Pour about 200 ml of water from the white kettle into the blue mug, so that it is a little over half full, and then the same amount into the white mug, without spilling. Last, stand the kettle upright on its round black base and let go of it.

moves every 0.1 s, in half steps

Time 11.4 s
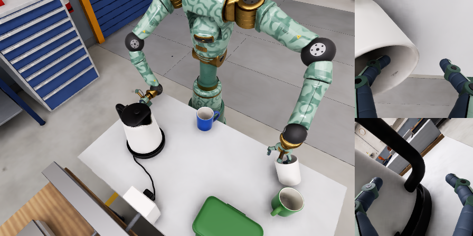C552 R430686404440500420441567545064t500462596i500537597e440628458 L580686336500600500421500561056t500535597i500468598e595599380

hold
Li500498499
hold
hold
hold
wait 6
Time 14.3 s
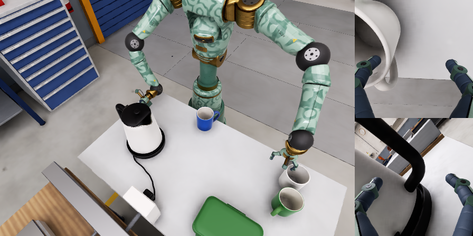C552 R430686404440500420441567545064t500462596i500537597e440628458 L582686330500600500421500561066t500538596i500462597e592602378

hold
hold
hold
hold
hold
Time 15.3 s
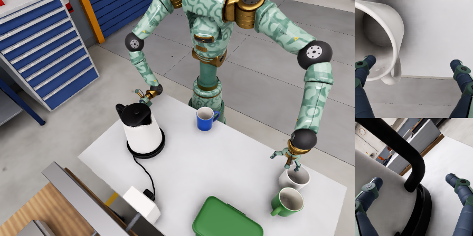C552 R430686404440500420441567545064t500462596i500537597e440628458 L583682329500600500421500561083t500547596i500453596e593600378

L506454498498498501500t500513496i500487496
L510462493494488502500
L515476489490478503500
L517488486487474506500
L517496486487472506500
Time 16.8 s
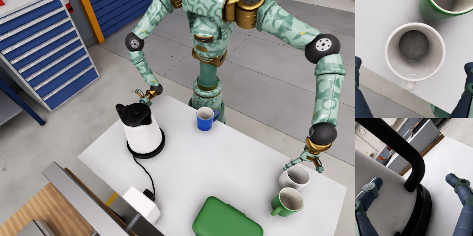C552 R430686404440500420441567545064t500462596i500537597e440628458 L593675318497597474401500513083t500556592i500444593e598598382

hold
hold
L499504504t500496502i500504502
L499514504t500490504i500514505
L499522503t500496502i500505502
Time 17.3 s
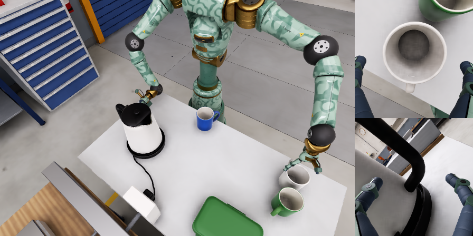C552 R430686404440500420441567545064t500462596i500537597e440628458 L593678319497597475401500513083t500550595i500451596e598599381

L499526503t500490504i500514505
L499528503t500504499i500495499
L497526503
L499520503i500492497
L499514503t500502499
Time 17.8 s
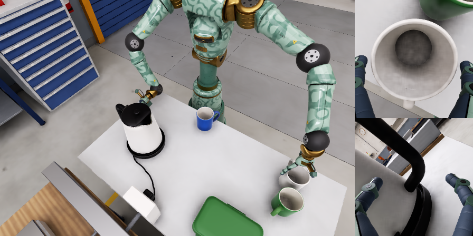C552 R430686404440500420441567545064t500462596i500537597e440628458 L592685318497597475401500513083t500553595i500448595e593604379

L499508503
hold
hold
L499496504
hold
Lt500495501i500506502
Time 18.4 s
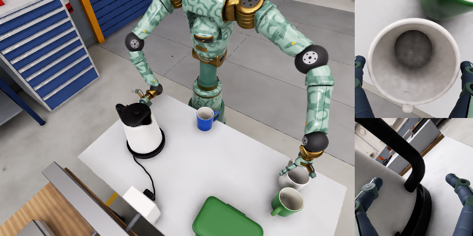C552 R430686404440500420441567545064t500462596i500537597e440628458 L592686318497597475401500513083t500553595i500447595e592605379

Lt500486502i500512502
hold
Lt500495501i500506501
Lt500502500i500501500
Lt500495502i500513502
Lt500485502i500525501
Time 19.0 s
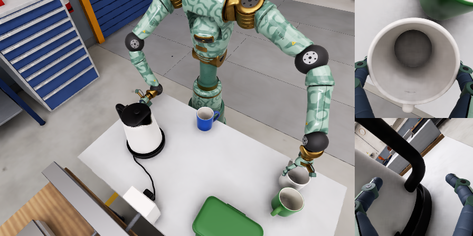C552 R431686404440500420441567545064t500462596i500537597e440628458 L592686318497597475401500513075t500543597i500458597e592605379

Lt500479502i500533499
hold
Lt500479501i500533498
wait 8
L499488504
L497478505
L492466509498502501500
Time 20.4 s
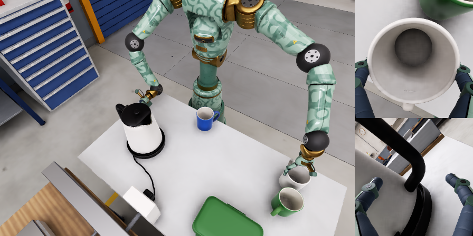C552 R431686404440500420441567545064t500462596i500537597e440628458 L592684318497597475401500513072t500542597i500459597e594603379

L483460514
L465466521500506500500
L448476527500512500500
L432486532500516500500
L423492536500516500500
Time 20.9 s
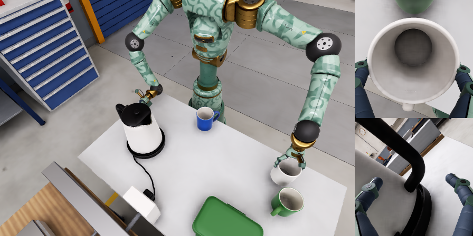C552 R430686404440500420441567545064t500462596i500537597e440628458 L581678324495597475402500522072t500542597i500459597e599597382

L420494538500516500500e493492492
L420496538500518500500e485494486
L420496538500518500500
L420496540500518500500
L420496540500518500500
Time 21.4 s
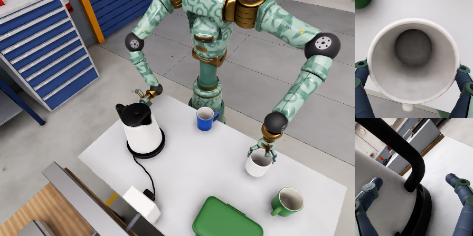C552 R430686404440500420441567545064t500462596i500537597e440628458 L559678333491597476407501537072t500542597i500459597e597596380

L420496538501518502500
L425498536500518500500
L431500534500516500500
L440508529500512500500
L455518523500510500500
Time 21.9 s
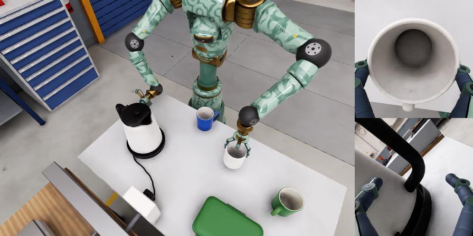C552 R430686404440500420441567545064t500462596i500537597e440628458 L539679342487597478414500551072t500542597i500459597e589598375

L473526515
L488528508500502500500
L495522506
L499512504
L501504504
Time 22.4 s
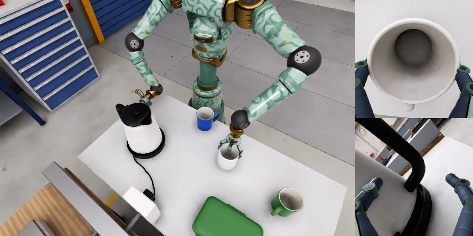C552 R430686404440500420441567545064t500462596i500537597e440628458 L535686343486597478416500554072t500542597i500459597e583601373

hold
hold
L501500502t500490501i500517501
Lt500499500i500500501
Lt500502500i500498500
L501498504t500504500i500496500
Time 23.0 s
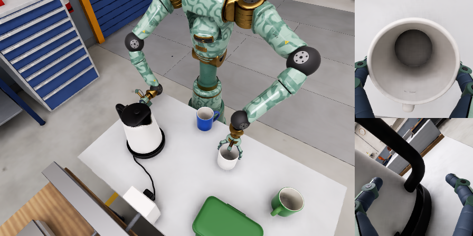C552 R430686404440500420441567545064t500462596i500537597e440628458 L535686343486597478415500553076t500544596i500456597e583601373

Lt500506500i500494500
Lt500506500
Li500497500
Lt500501500
Lt500499500
Lt500498500
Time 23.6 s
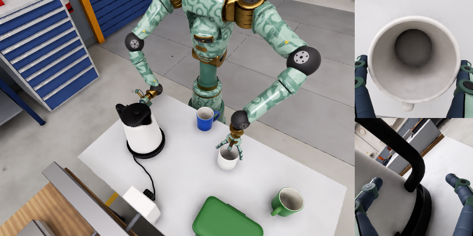C552 R430686404440500420441567545064t500462596i500537597e440628458 L535686343486597478415500553083t500551596i500450597e583601373

hold
hold
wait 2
L499490503e497490497
L499478503
L501466504
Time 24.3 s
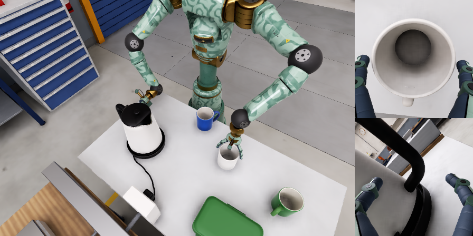C552 R430686404440500420441567545064t500462596i500537597e439628458 L535683343486597478415500553083t500550596i500450597e584600373

L501454504
L499448504
L499452503
L501466502
hold
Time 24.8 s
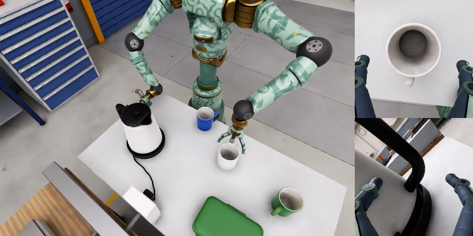C552 R430686404440500420441567545064t500462596i500537597e439628458 L535672343486597478415500553083t500550596i500450597e589596375

L499494503
hold
hold
R494498495 L498488521503498503500
R488498487e503502503 L495476539509496508500
R483498480e504506505 L494464556514492510500
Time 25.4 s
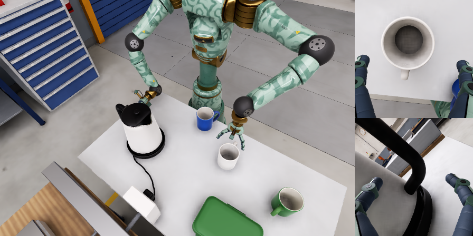C552 R429686403440500420441567545064t500462596i500537597e440628458 L535670347484597481415496552083t500550596i500450597e591595377

R478498476e504508505 L493460571518490511500
R473496468e504508501 L489460587521488514500
R472496465500502500500e510510497 L488464596524486518500
R472498465e513512494 L488474602527484519500
R472498465e515512493 L488482602527486519500
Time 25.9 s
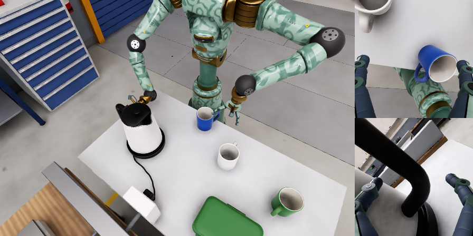C552 R422686393439500421441567546064t500462596i500537597e441631458 L532661371471596498411474538083t500550596i500450597e601594384

R473498468e517512493 L489490591524488516500
R478500476 L492494576519490513500
R484498482 L494496556514492510500
R490498488 L495498539509494508500
R494498494 L496498520
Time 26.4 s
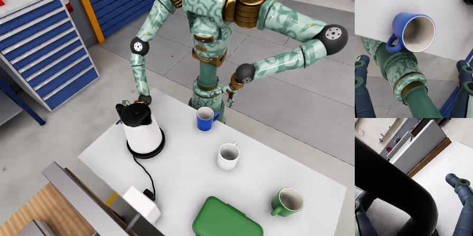C552 R417686386439500421441567546064t500462596i500537597e445633456 L530659389460591510413458525083t500550596i500450597e605594387

R498498501
L499498503500500500500
hold
Rt500507500i500495500
R501498502497500497500 L501500504
R501498502496500493500i500495500
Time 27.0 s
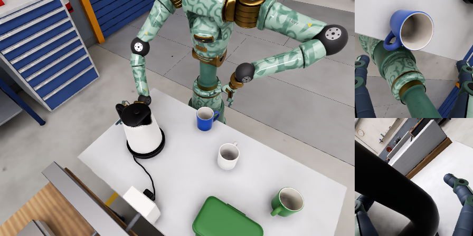C552 R416686386439500421442568545056t500467596i500534597e445633456 L529659390459591511413458524083t500550596i500450597e605594387

R501500504493500492500t500501500i500495500
R499498504493500492500i500495500
R499498503493500492500t500501500i500495500
R499498503493500492500t500502500i500495500
R501498502493500492500t500503500i500495500
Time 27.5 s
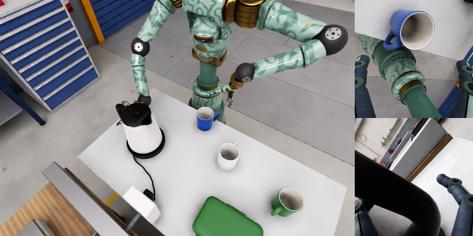C552 R416686386439500421447575541047t500469596i500527597e445633456 L529659390459591511413458524083t500550596i500450597e605594387

R501498502493500492500t500503500i500495500
R501498504493500492500t500503500i500495500
R501498504493500492500t500503500i500495500
R499498503493500492500t500505500i500495500
R499498503494500494500t500505500i500495500
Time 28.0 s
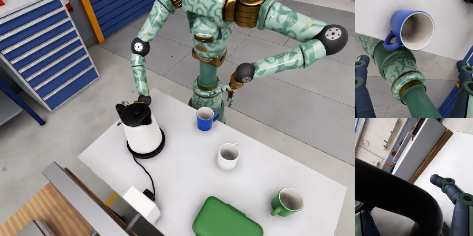C552 R416686386439500421454581536036t500474597i500521597e445634456 L529659390459591511413458524083t500550596i500450597e605594387

R501498502494500494500t500505500i500495500
R501498502493500492500t500505500i500495500
R501498504493500492500t500505500i500495500
R499498504495500491500t500505500i500495500
R499498504496500495500t500505500i500495500
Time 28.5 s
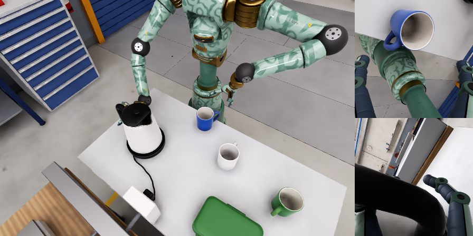C552 R417686386439501421460586531021t500482597i500514597e445634457 L529659390459591511413458524083t500550596i500450597e605594387

Rt500505500i500495500
Rt500505500i500495500
Rt500506500i500495500 L499498503
R499498503t500506500i500495500
Rt500506500i500495500
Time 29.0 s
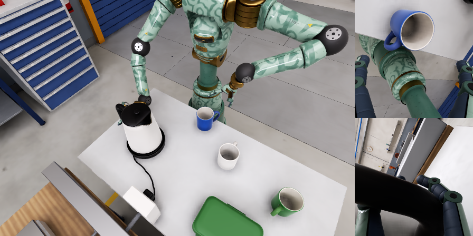C552 R417686386439500421460586531010t500487597i500507597e445634457 L529659389459591511413458524083t500550596i500450597e605594387

Rt500507500i500500499
Rt500507499i500500499
Rt500508499
Rt500508499
Rt500506499
Rt500516490i500478487
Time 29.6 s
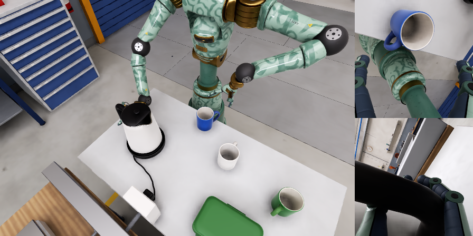C552 R417685386439500421460586531004t500494597i500508597e445634456 L529659389459591511413458524083t500550596i500450597e604594387

Rt500527477i500464466
Rt500530466i500464450
Rt500528470i500466454
R499498504t500527471i500467457
R499496504497498497500i500467459
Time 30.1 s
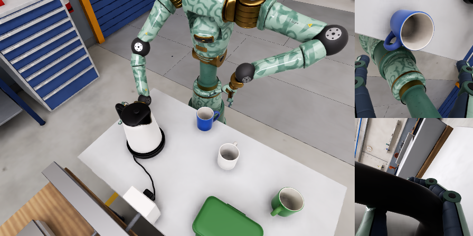C552 R417686386439500421460586531000t500498593i500502592e445634457 L529659389459591511413458524083t500550596i500450597e605594387

R501496504496500495500
R501494502494500494500
R501490502493500492500t500527472
R503488501491500490500
R502482499488500487500t500526473i500466458
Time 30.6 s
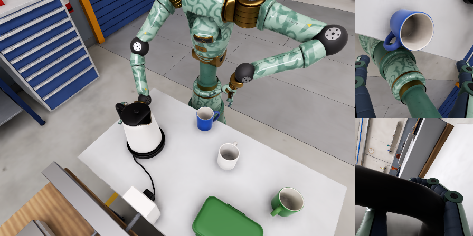C552 R417685386439500421464589528000t500501591i500505593e445633457 L529659389459591511413458524083t500550596i500450597e605594387

R502476499489500485500t500525474i500465457
R500466500489500485500t500521479i500463456
R503456501
R501444502
R501446502
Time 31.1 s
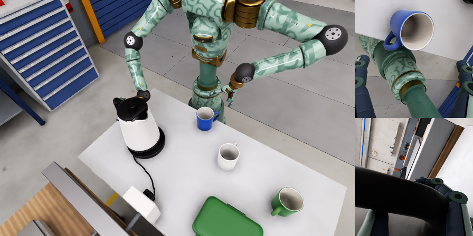C552 R417675386439499421467591525000t500504589i500508593e438628460 L529659389459591511413458524083t500550596i500450597e605594388

R501458502
R501470502
R501476502
Re495490497
R501490502
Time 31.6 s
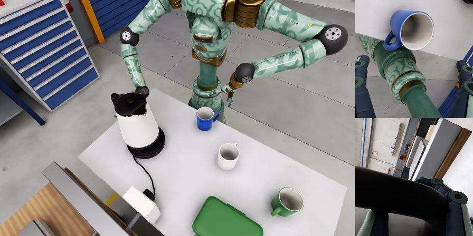C552 R417670386439499421467591525000t500504589i500508593e435623462 L529659389459591511413458524083t500550596i500450597e605594387

hold
hold
R502492508496498493500
R503490510498498494500
R506488513499498496500
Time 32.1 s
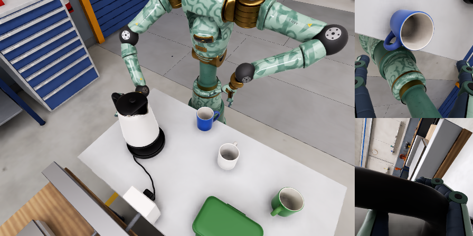C552 R417670387440499420465590526000t500504589i500508593e434623462 L529659390459591511413458524083t500550596i500450597e605594387

R509486514500496500500
R509484516503494501500
R512480519503494503500
R515478521504494505500
R517478522504494507500
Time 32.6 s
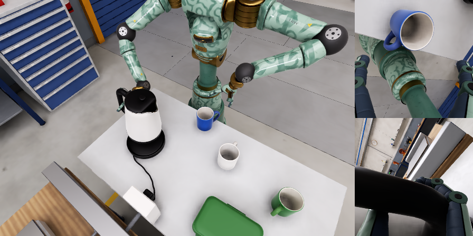C552 R421666391444498417452583530000t500504589i500508593e431620466 L529659390459591511413458524083t500550596i500450597e605594387

R521474521507492508500
R524472522507492510500
R526472523508492512500e487488525
R527474521508492512500
R531474520508492512500
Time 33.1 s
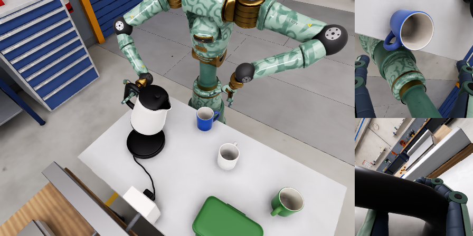C552 R427661396451497413435568534000t500504589i500508593e428616471 L529659390459591511413458524083t500550596i500450597e605594387

R533474517509492510500e493492519
R534476515509490510500e494498523
R536476516510490512500
R538476515510492512500
R540478513508492512500
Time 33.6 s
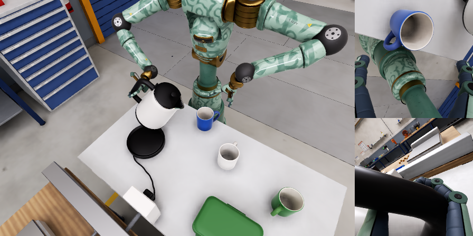C552 R437656400459498409421550535000t500504589i500508593e426614476 L529659390459591511413458524083t500550596i500450597e605594387

R543482512510492512500e500500506
R545484509510492512500e501506510
R545484509510492512500
R543484510509492510500
R542486508509492508500
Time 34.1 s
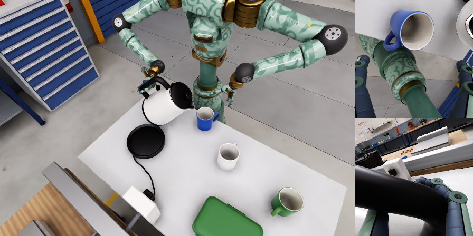C552 R449653402466501406411530533000t500504589i500508593e426615476 L529659390459591511413458524083t500550596i500450597e605594387

R539488505509494508500
R533490504506494506500
R528490504505496503500
R525490505504496501500
R520492504504496501500t500520481
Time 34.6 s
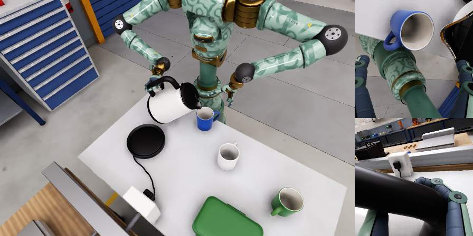C552 R457652402470503405406518530000t500504589i500508593e427616473 L529659389459591511413458524083t500550596i500450597e605594387

R514494504
R509494503503500495500
R505494503502500493500t500520480
R501494502501500489500
hold
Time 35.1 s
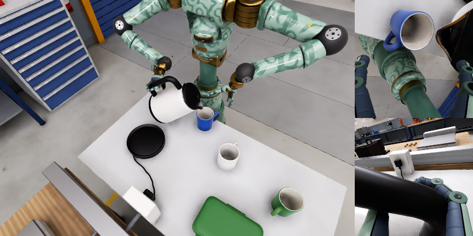C552 R459652402470505405406518530000t500505589i500508593e427616473 L529659389459591511413458524083t500550596i500450597e605594387

hold
R503492503
R505490503501500496500
R506488500502498499500
R506486500504498501500
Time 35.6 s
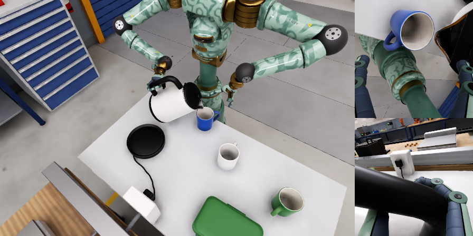C552 R460651402471505405406514530000t500505589i500508593e427616472 L529659390459591511413458524083t500550596i500450597e605594387

R509486501504500501500
R509486501503500501500
R510486499503498503500
R512486498503498503500
R513484500504498505500
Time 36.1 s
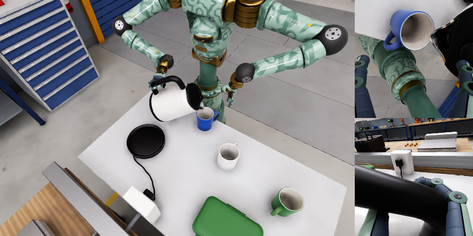C552 R462648401471505404405506529000t500505589i500508593e428615470 L529659390459591511413458524083t500550596i500450597e605594387

R513484500504498505500
R513484500506498505500
R513484500504500505500
R513482500504500505500i500462456
R513480500504500505500
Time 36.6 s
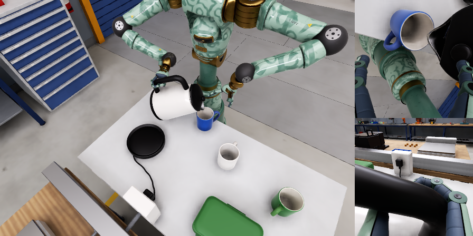C552 R466645400471505404404495528000t500504590i500508593e428614467 L529659389459591511413458524083t500550596i500450597e605594387

R512478498504500505500
R510480499504500505500
R509480501504500505500
R509482501503500503500
R509484501503500501500
